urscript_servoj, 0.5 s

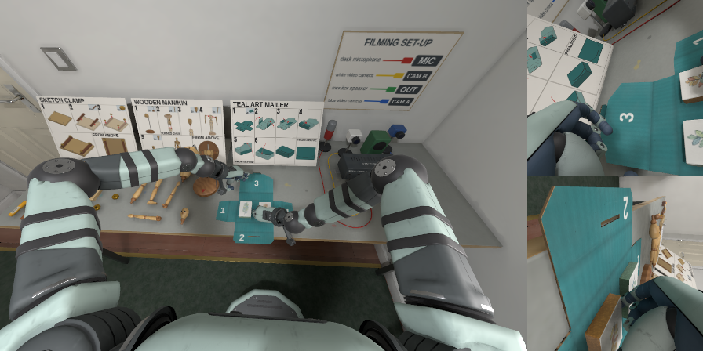R joints 98 11 31 109 -17 35 -126, 465 21 8, 64 2 -77, -2 100 1, 49, tips 7 -2 104, 9 81 105, 5 36 62, -8 34 54. L joints 100 41 61 97 29 0 -78, 544 130 81, -1 -3 -100, -71 71 -1, 30, tips 13 -10 91, 13 -68 91, 5 -37 62, -8 -34 56. Torso joints 733. Base. Camera 128 5 665, 63 3 -78, 5 -100 0
servoj([1.7103, 0.1944, 0.5426, 1.9000, -0.3022, 0.6068, -2.1925]) # right
rq_move(101) # right
set_thumb([0.007, -0.002, 0.104]) # right
set_index([0.009, 0.081, 0.105]) # right
set_middle([0.005, 0.036, 0.062]) # right
set_ring([-0.008, 0.034, 0.054]) # right
servoj([1.7495, 0.7214, 1.0580, 1.6870, 0.5109, 0.0071, -1.3687]) # left
rq_move(159) # left
set_thumb([0.013, -0.010, 0.091]) # left
set_index([0.013, -0.068, 0.091]) # left
set_middle([0.005, -0.037, 0.062]) # left
set_ring([-0.008, -0.034, 0.056]) # left
set_torso([0.733])
set_base([0.000, 0.000, 0.0000])

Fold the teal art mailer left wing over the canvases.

servoj([1.6992, 0.1880, 0.5402, 1.8809, -0.2894, 0.5966, -2.1833]) # right
rq_move(105) # right
set_thumb([0.013, -0.002, 0.105]) # right
set_index([0.012, 0.080, 0.106]) # right
servoj([1.7572, 0.8284, 0.9629, 1.6660, 0.4000, -0.2932, -1.7610]) # left
rq_move(160) # left
set_thumb([0.013, -0.009, 0.091]) # left
set_base([0.000, 0.000, 0.0001])
